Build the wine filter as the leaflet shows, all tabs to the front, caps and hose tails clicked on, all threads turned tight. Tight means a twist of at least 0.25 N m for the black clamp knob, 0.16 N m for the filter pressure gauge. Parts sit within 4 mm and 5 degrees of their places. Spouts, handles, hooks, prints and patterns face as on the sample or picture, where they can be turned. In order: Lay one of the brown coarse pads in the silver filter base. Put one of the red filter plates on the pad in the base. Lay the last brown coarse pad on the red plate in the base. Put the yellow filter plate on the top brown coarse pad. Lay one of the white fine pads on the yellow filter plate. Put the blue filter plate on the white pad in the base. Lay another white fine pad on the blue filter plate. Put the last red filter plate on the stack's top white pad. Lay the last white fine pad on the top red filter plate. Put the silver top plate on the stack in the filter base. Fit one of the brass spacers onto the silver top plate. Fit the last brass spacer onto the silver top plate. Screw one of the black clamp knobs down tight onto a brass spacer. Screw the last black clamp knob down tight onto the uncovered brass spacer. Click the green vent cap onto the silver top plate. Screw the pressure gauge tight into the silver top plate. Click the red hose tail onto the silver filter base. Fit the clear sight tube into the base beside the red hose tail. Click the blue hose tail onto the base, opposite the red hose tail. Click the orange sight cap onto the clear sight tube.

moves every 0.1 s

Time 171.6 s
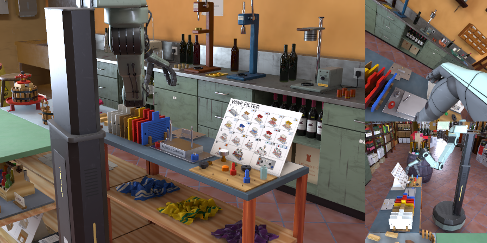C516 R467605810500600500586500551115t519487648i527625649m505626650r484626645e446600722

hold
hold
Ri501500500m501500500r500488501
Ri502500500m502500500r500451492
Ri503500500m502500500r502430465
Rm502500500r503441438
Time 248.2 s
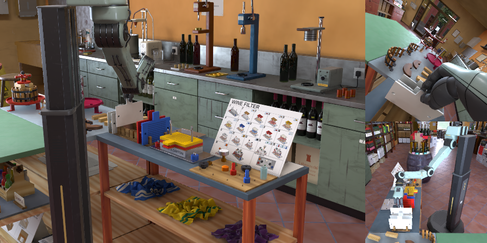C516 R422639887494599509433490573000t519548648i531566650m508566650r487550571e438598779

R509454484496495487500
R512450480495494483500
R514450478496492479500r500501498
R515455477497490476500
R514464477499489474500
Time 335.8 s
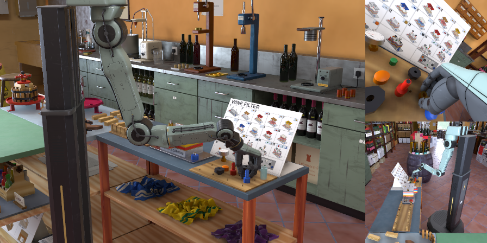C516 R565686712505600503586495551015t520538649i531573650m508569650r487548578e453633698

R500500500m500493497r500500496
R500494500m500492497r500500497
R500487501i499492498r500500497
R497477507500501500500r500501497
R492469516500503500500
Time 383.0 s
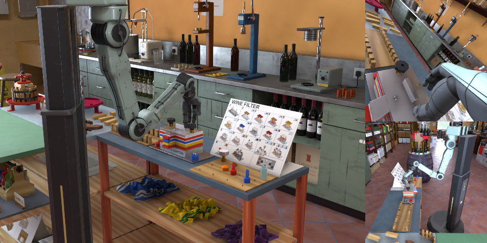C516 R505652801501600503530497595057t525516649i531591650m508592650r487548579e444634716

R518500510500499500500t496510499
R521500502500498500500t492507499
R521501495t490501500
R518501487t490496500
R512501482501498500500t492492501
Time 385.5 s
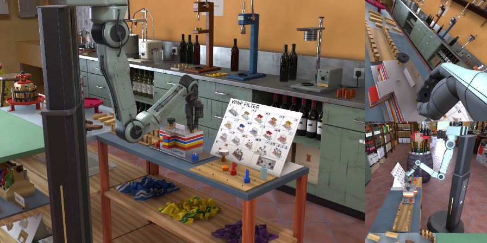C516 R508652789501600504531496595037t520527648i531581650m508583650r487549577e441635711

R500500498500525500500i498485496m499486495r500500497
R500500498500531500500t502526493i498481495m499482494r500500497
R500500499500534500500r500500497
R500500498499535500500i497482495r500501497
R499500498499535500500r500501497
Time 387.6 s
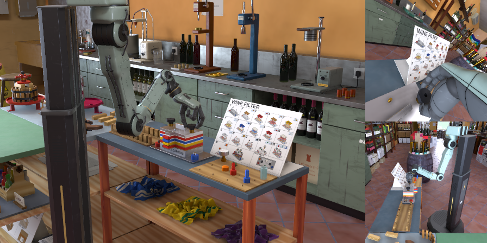C516 R508652789504600500596496472039t514526648i533581650m509586651r486552568e440633725

Rt500497500i499500499m500501499
R499494498t501494500i498506499m500505499r500499503
R499488498t504494501i498510499m500507499r500499506
R504483495500497500500t504497501i498510500m500504500r500499506
R511482490500492500500t504500501i499505501m500501500r501499506
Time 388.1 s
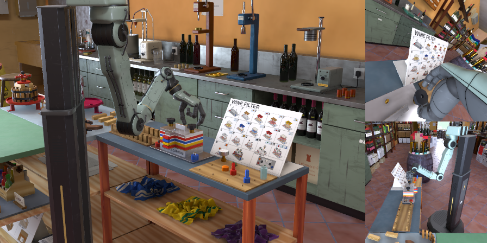C516 R508648788503600499596497472052t516520648i531590649m508591650r486551572e441632725

R522489481500485500500i500500501r501498505
R530500473500479500500i500498500r501498505
R533509470500477500500
R532514471500477499500
R532518472501477499500t501500500
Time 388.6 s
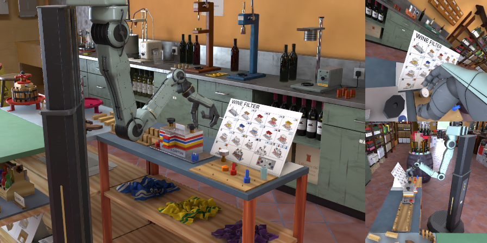C516 R523648774503600500599497510052t519521649i531591650m508591650r487549579e440635714

R532521473501477499500
R532523473501477498500
R532525472501477498500
R533526472501478499500
R534527472500478499500
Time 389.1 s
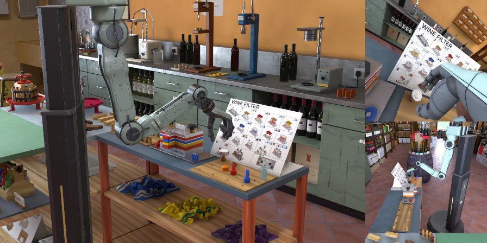C516 R541660759503600503586496552052t519521649i531591650m508591650r487549579e442635706

R533528473500477499500
R529527476501480499500
R523527480501484499500
R514524487500490499500
R506519495500496499500
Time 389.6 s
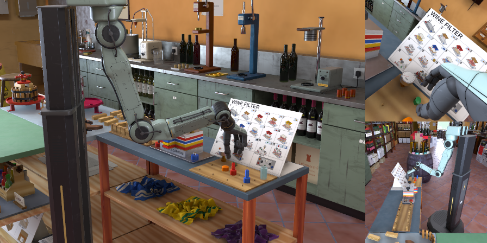C516 R554674748503600505565495576052t519521649i531591650m508591650r487549579e454633705

R501512499
R499505500
hold
hold
hold
hold
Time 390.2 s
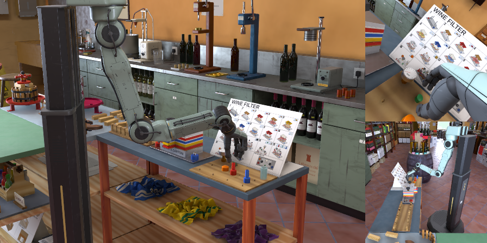C516 R555678747503600505563494577052t519521649i531591650m508591650r487549579e453633704

R500504501t500504500i500496500m500496500
R501508501t500505500i500495500m500494500
R501513500t500505500i500495500m500494500
R501515500t500505500i500495500m500495500
R500512500t500504500i500496500
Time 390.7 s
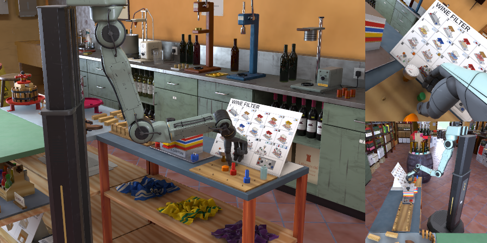C516 R555683747503600505563495577041t520526649i531586650m508585650r487549579e453633704

R500507500t500504499i500498500m500497499
Rt501513497i499494499m500493498r500500497
R500501500t500501500i500499500m500499500r499500500
Rm500502501
Rr500500502
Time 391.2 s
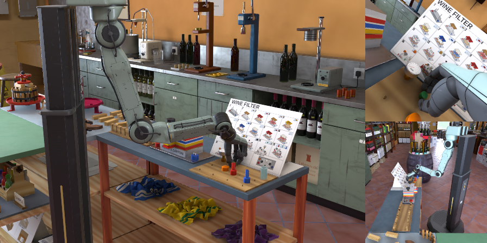C516 R555685747503600505563494577030t520532648i531581650m508581650r486549579e453633704

Rt500499500i500499500m500498500
Rt500504500i500495500m500495500
Rt500505500m500495500
Ri500495500m500495500
Rt500504500i500495500m500495500
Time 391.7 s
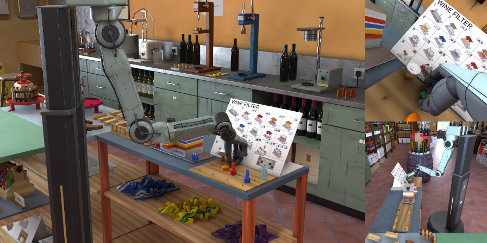C516 R555685747503600505563494577023t520535649i531577650m508577650r487549580e453633704

Rt500504500i500495500m500499500
Ri500495500
Rt500504500i500495500
Rt500507498i499496499m500494498r500500499
Rt502516495i498493497m499489496r500500496
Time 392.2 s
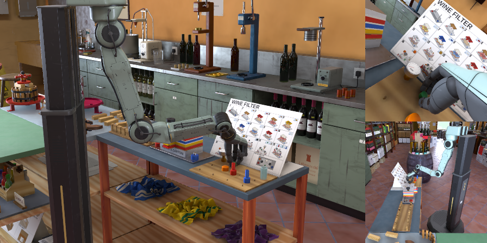C516 R555685748503600505563494577018t520538649i531572651m508576650r487549580e453633704

R499500500t502516495i498492497
R499495499t503516495i498490496m499488495r500500496
R498487499t503517494i498487495m500488494r500500497
R494476501499497500500t504519493i498486495m500489495r500500497
R488466505499493500500t504520492m500491496r500500497
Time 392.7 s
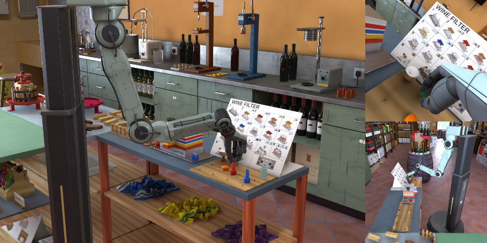C516 R554681748503600504563494578012t519541648i531572650m508572649r487549574e453633704

R480461510499488501500r500501497
R473459514499485502500r500501497
R468459518499483502500
R464461521499481502500r500501497
R462465524500480502500
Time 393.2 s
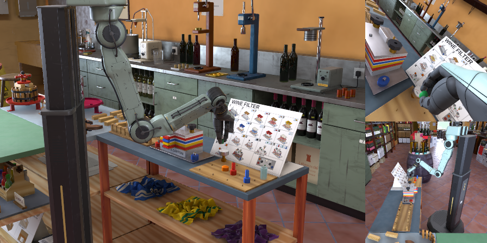C516 R539658756501600503538497593012t520541647i531572650m508572649r487550569e453633706

R461469528500480502500
R460474530500480502500t503520493m499492497r499501499
R458477531501479502500
R456482533502478502500
R456486534502478501500
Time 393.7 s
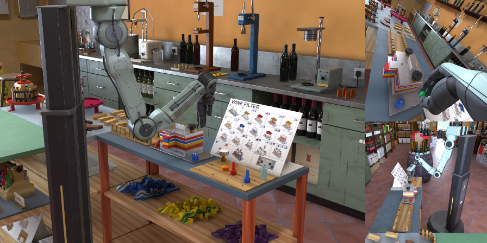C516 R516644772499600503500497600012t519541647i531572650m508572649r486551567e454632712

R456492535501478501500
R456497535501478501500
R457504534502478500500
R461510531502479500500
R468515525501483501500
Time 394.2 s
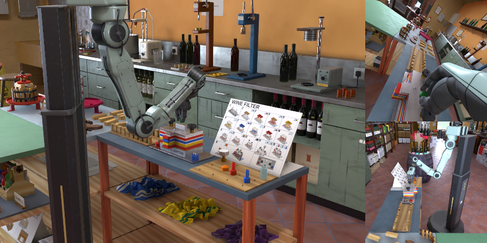C516 R494645791498600504460496592012t519541647i531572650m507571649r486551567e452632718

R475517519501487501500
R486516511501492500500
R495514503
R499508500
R500502500501500501500
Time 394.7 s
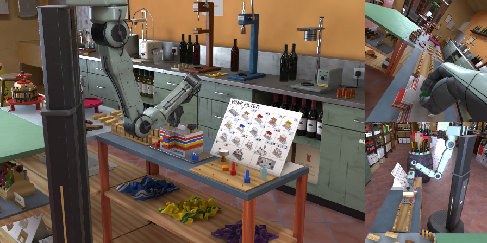C516 R487652796498600504449495586012t519541647i531572650m507571649r486551567e449632719

R500500500i497486494
hold
hold
hold
R502502499500500502500
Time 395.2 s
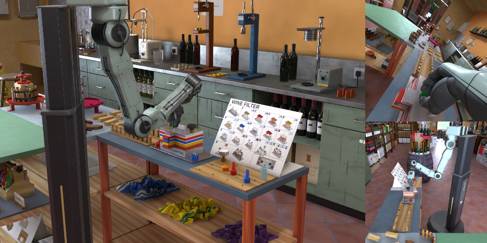C516 R487652796497600505449495586012t519541647i531572649m507571649r486551567e449632719

R503505499499500504500
R503506499499500504500
R501506500
R500505500
R500504500
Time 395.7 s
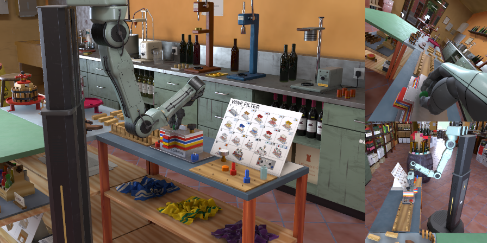C516 R487655796492600504449493586012t519541647i531572649m507571649r486551567e450632719

R500502500m500493498
hold
hold
Rt504525491i497484494m500491496
R499500499500500499500t505530487i497481492m500488494
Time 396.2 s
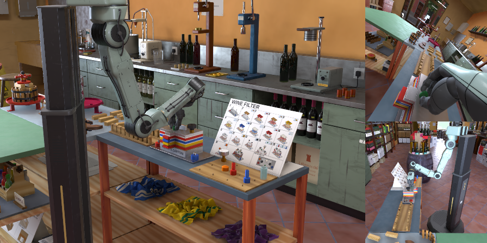C516 R488656796492600504449493586012t519541647i531572649m508571649r486551567e450632719

Rt505531487i497480492
R500501500500500499500
R500503500500500499500t505528489i496482493m499489496
R499505499500500499500t504522492i496485494m499493497r500501499
R499508499t504521492r500501500
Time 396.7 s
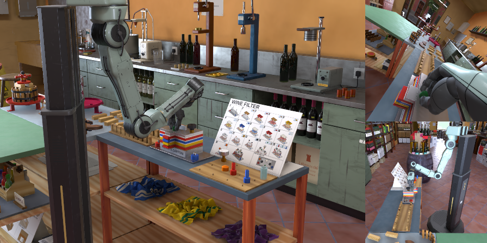C516 R487656796494600504449494586011t519541647i531571649m507571649r486552567e449632718

R500511500t505525491i497484494m500491496
R500513500t506528489i497482493m500490496
R500515499t505532486i497483494m500486493
R500515499499500500500
R499514500t504531487
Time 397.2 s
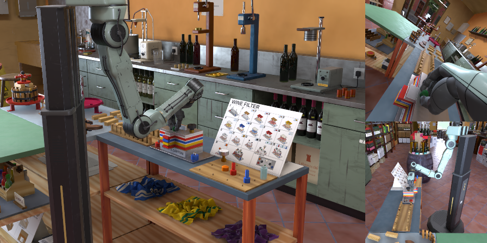C516 R488657796495600505449493586010t520543647i532572649m508571648r486552567e449632718

R499514500
hold
R499513500
R499510500
R499506500
R499501500
R499498499
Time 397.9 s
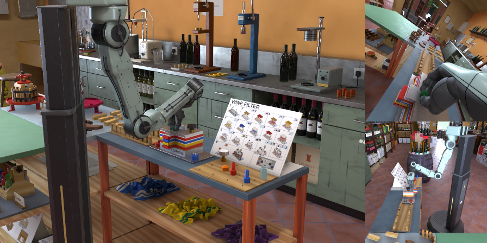C516 R488657796495600504449494586010t519542647i532572650m508571649r486552567e449633718

R499498499
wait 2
Rt502516495i498491497m500492497
Rt500499500i500499500m500499500
Ri500501500m500501500
hold
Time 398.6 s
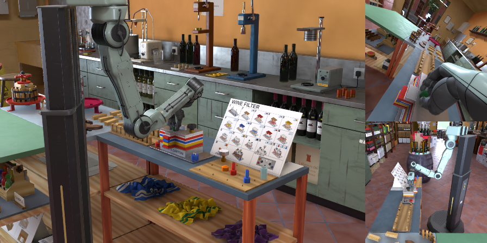C516 R487657796495600504449494586015t519540647i532574650m508573649r486552567e449632718

Rt500500499i500501499m500501499
Ri500501500
Rt500496500i500505500m500504500r500500501
Rt500490501i499509500m500509500r500498505
Rt501487501i499511500m500514500r501497508
R501500500t501487501i499511500m500513500r501497508
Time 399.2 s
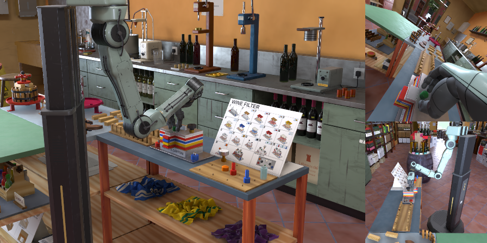C516 R487656795495600504449494586033t519531648i532583650m508583649r486550572e449632718

Rt500488501i499511500m500511501r500499506
Rt500490501i499510500m500508501r500499504
hold
Rr500500502
Rr500500501
Rt500499500
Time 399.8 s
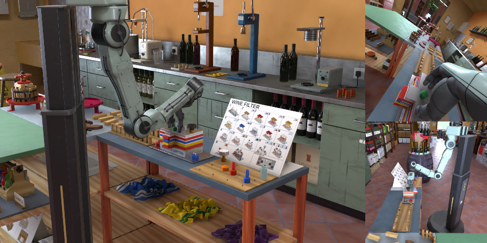C516 R487656795495600504449494586060t520517649i530596650m508595650r486549579e449632718

R500497500
R500491500
R504484497500501500500
R511478492501503499500
R523478486502506499500
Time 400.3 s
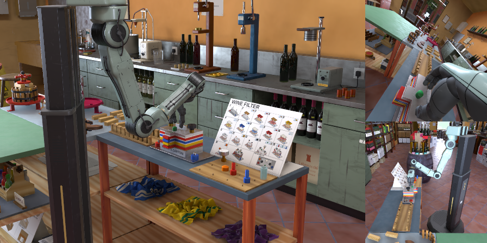C516 R491649793496600505452493587060t520517649i530596650m508596650r486548580e451632719

R536482480502509499500
R546488477502510500500
R551494476501509500500
R552500475500508500500
R551507474498507500500
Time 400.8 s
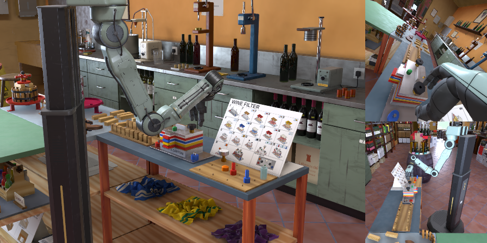C516 R517645780497600509467491594060t519517649i530596650m508596650r486548580e462629717

R549515473497507499500
R546522473497506499500
R541526476497506499500
R536529480497506498500
R530530485498505498500
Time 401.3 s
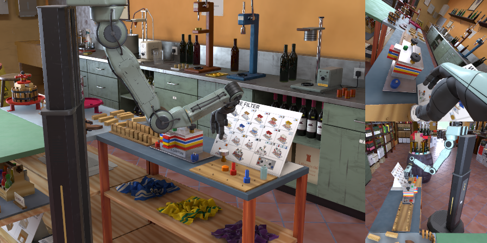C516 R540658766498600504478495598060t519517649i530596650m508596650r486548580e472625713

R522530490498504498500
R514526495
R506521498
R501513500
hold
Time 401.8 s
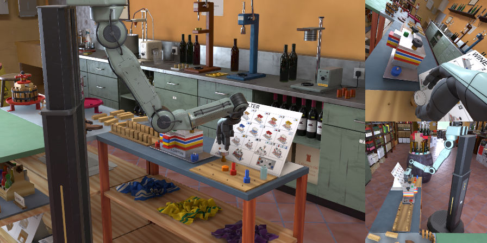C516 R545669764499600503481497598060t519517649i530596650m508596650r486548580e474624712

hold
hold
hold
R500501500
hold
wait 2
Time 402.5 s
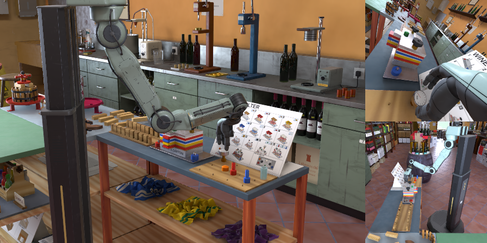C516 R545669764499600503481497598060t519517649i530596650m508596650r486548580e474624712

R500505501
R500511501
R500516501
R500518500
R500514500
